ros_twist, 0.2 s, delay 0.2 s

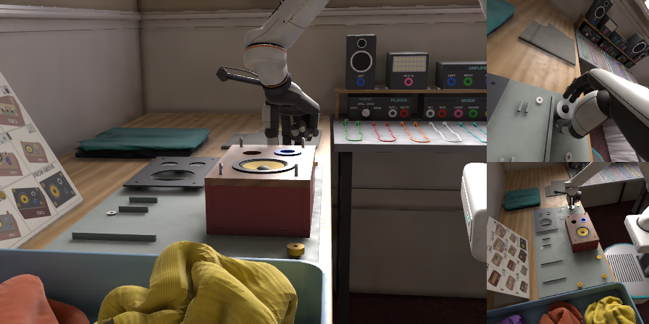R 571 -328 39, 0 -1 -100, -19 -98 1, 60, tips 21 26 176, 34 107 178, 9 107 178, -14 57 93, -30 55 85. Base. Camera 257 999 347, 29 -93 -23, -96 -29 -2

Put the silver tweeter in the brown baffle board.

twist: {linear: {x: 0.000, y: 0.000, z: 0.000}, angular: {x: 0.00, y: 0.00, z: 0.00}}
gripper: {position: 0.050}
thumb: {thumb_x: 0.000, thumb_y: 0.010, thumb_z: 0.000}
index: {index_x: 0.000, index_y: -0.015, index_z: 0.000}
middle: {middle_x: 0.000, middle_y: -0.010, middle_z: 0.000}
ring: {ring_x: 0.000, ring_y: 0.000, ring_z: 0.000}
little: {little_x: 0.000, little_y: 0.000, little_z: 0.000}
cmd_vel: {linear: {x: 0.000, y: 0.000}, angular: {z: 0.00}}
